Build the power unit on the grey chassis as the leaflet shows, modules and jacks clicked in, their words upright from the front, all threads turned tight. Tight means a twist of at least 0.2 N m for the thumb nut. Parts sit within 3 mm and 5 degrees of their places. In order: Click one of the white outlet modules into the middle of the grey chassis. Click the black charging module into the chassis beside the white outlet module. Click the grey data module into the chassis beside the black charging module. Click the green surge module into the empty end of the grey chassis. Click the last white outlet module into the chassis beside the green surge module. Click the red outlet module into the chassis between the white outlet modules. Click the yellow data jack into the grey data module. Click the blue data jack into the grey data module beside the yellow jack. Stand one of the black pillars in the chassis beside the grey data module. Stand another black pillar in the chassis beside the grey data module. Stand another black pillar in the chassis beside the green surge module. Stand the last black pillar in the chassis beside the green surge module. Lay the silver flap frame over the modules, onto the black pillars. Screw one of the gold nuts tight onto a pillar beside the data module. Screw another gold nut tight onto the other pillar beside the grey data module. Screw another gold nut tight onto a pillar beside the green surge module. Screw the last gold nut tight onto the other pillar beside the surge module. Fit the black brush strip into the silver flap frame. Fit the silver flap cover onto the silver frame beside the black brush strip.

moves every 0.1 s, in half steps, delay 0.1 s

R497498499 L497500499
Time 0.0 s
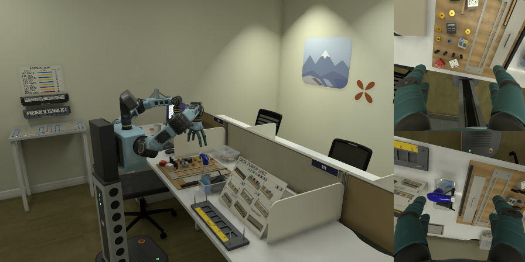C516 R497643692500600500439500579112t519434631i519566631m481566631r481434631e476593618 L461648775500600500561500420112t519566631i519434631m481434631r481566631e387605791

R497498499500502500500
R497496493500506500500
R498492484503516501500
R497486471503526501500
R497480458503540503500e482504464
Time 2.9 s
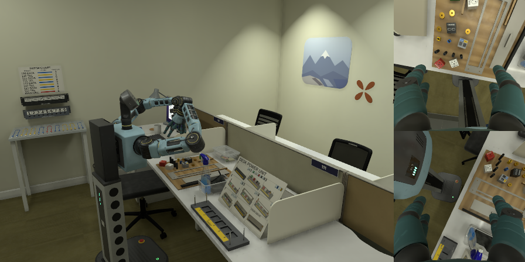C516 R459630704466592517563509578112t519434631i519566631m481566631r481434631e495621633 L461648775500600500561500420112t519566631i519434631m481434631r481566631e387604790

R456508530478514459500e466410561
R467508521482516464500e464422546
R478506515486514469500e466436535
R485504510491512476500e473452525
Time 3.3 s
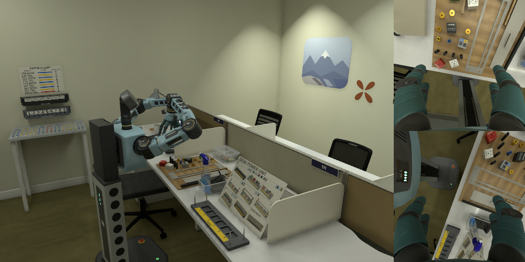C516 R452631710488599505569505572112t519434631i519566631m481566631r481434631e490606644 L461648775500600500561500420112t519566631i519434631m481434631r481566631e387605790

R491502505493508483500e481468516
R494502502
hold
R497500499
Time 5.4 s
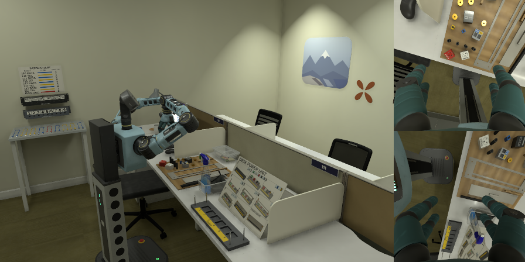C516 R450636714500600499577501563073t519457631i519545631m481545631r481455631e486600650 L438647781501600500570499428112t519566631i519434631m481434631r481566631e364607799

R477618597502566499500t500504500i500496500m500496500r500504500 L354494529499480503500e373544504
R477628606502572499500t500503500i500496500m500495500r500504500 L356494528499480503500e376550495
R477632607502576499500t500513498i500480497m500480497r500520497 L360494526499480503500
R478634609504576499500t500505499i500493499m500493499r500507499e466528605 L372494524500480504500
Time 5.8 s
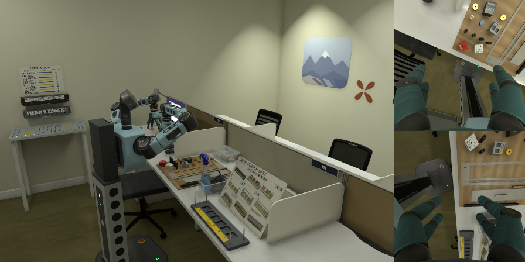C516 R447653728500600499593501536060t519463631i519539631m481539631r481461631e485602663 L416646786502600500577499436112t519566631i519434631m481434631r481566631e343614801

R478636609504576499500t500498500i500501500m500502500r500499500e460536606 L386494523500484504500
R478636609504576499500i500508501e452544609 L408496518501486504500
R478636609504576499500e447556606 L430496512501490504500e450534483
R478632605504574499500e442564600 L455496507e467516487
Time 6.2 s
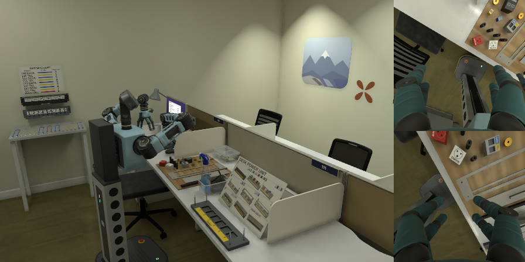C516 R444674746500600498600500496051t519466631i519533631m481533631r481467631e479607680 L397645790501600500583499444112t519566631i519434631m481434631r481566631e328623799

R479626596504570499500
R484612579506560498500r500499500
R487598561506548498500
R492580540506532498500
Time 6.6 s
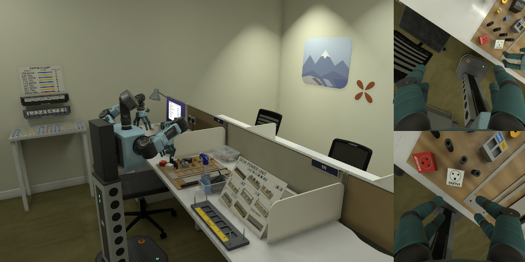C516 R441694761500600497591499459055t519464631i519536631m481536631r481465631e470618695 L392645792500600501584500446112t519566631i519434631m481434631r481566631e324625797

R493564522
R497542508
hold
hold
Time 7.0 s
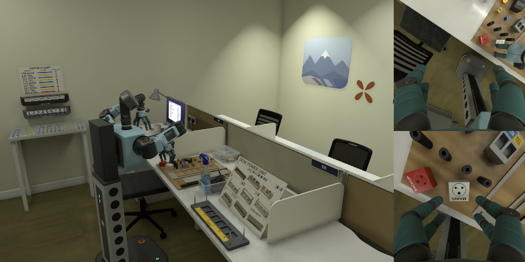C516 R440705767500600499585499447055t519464631i519536631m481536631r481464631e466625700 L392645792500600501584500446112t519566631i519434631m481434631r481566631e324625797

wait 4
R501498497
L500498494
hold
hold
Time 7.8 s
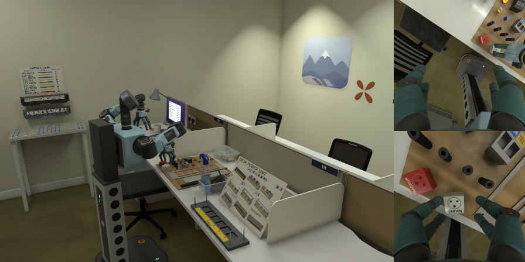C516 R440706767500600500585499447055t519464631i519536631m481536631r481464631e466625700 L392645792500600500584500446112t519566631i519434631m481434631r481566631e324625797

hold
hold
R490506495500498500500
R480516493501496502500
R477534492
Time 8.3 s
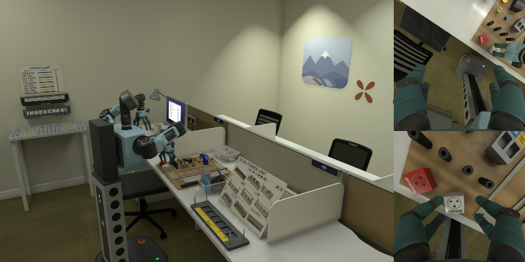C516 R439706767500600500585499447055t519464631i519536631m481536631r481464631e466625700 L392645791500600501584500446112t519566631i519434631m481434631r481566631e324625797

R483546494e489520511
R490546495
R495538498
R499524496
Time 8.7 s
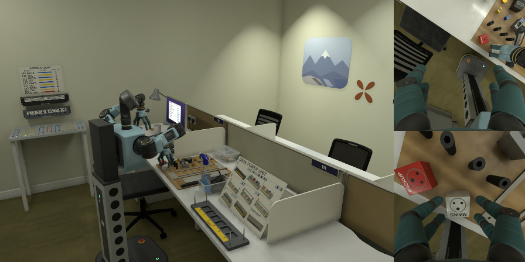C516 R437713766500600499586500448055t519464631i519536631m481536631r481464631e465628701 L392645791500600501584500446112t519566631i519434631m481434631r481566631e324625797

hold
R501504497
hold
hold
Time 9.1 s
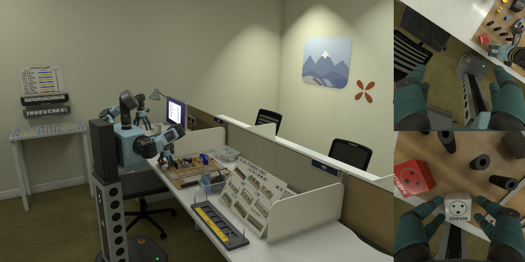C516 R437715766500600500586500448055t519464631i519536631m481536631r481464631e465630702 L392645791500600501584500446112t519566631i519434631m481434631r481566631e324625797

hold
Rt500512500i500488500m500488500r500512500
R499498498500498500500t500507500i500489499m500489499r500511499
Rt500503500i500496500m500496500r500504500
Rt500502499i500496499m500497499r500504499
Rt500515496i500479494m500479494r500521494
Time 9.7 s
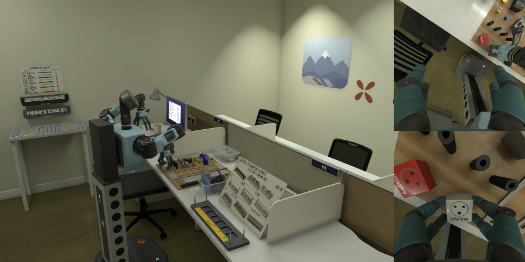C516 R437715766500600500586500449043t519470631i519529631m481529631r481471631e465630702 L392645791500600501584500446112t519566631i519434631m481434631r481566631e324625797

Rt500526492i500463485m500463485r500537485
Rt500530488i500456477m500456478r500544478
hold
Rr500542478
Rt500528489
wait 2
R500480496
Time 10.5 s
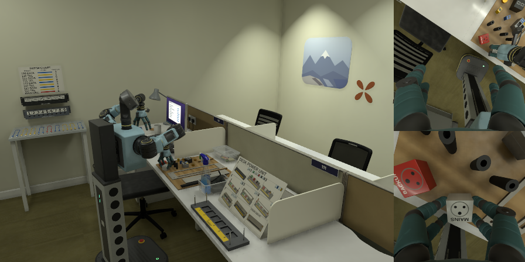C516 R436715766500600500586500449038t519474630i519528631m481527631r481473631e465630702 L392645791500600501584500446112t519566631i519434631m481434631r481566631e324625797

R500460494
R499434481
R496418463 L499498496
R494420425e540428453
